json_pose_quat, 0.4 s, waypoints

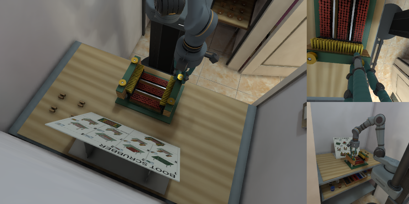R 434 191 149, -1 0 -100, -62 -79 1, 27. Base. Camera 887 208 838, -40 -11 -91, -37 93 5
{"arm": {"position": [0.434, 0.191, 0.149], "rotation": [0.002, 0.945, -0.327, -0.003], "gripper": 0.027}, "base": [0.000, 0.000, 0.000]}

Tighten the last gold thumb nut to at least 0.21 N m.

{"arm": {"position": [0.433, 0.191, 0.149], "rotation": [0.002, 0.724, -0.690, 0.002], "gripper": 0.022}, "base": [0.000, 0.001, 0.000]}
